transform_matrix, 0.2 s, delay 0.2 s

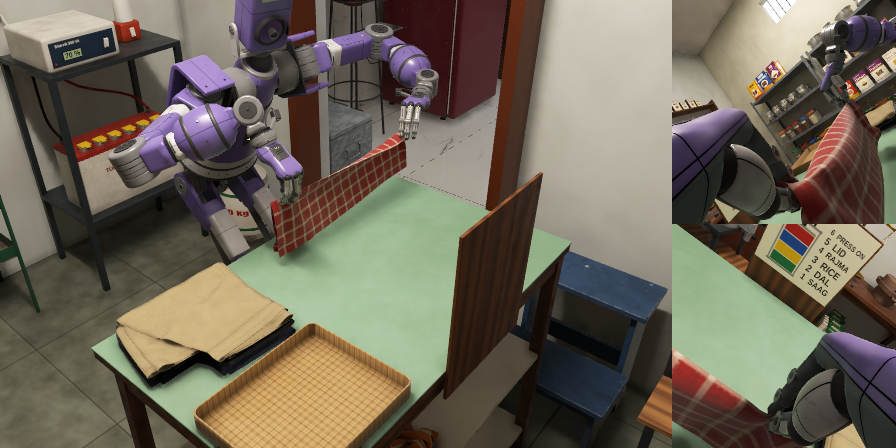R 460 -261 991, -3 0 -100, 100 0 -3, 0, tips 16 39 125, 22 51 126, 8 50 126, -13 47 121. L 461 202 987, 25 -62 -74, -27 69 -67, 0, tips 16 -38 126, 22 -53 126, 5 -52 128, -13 -47 121. Base. Camera 1422 -1183 1766, -56 63 -54, 76 65 -2
right matrix: 0.005 1.000 -0.028 0.460 1.000 -0.005 0.000 -0.261 0.000 -0.028 -1.000 0.991; gripper: 0.000; thumb: 0.016 0.039 0.125; index: 0.022 0.051 0.126; middle: 0.008 0.050 0.126; ring: -0.013 0.047 0.121
left matrix: -0.928 -0.274 0.252 0.461 -0.373 0.693 -0.618 0.202 -0.005 -0.667 -0.745 0.987; gripper: 0.000; thumb: 0.016 -0.038 0.126; index: 0.022 -0.053 0.126; middle: 0.005 -0.052 0.128; ring: -0.013 -0.047 0.121
base: 0.000 0.000 0.000

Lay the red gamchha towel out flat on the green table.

right matrix: 0.005 1.000 -0.029 0.461 1.000 -0.005 -0.001 -0.262 -0.001 -0.029 -1.000 0.982; thumb: 0.020 0.075 0.106; index: 0.019 0.030 0.115; middle: 0.005 0.038 0.119
left matrix: -0.928 -0.274 0.251 0.463 -0.371 0.693 -0.618 0.202 -0.005 -0.667 -0.745 0.978; thumb: 0.020 -0.077 0.106; index: 0.019 -0.029 0.115; middle: 0.005 -0.036 0.119; ring: -0.013 -0.046 0.121
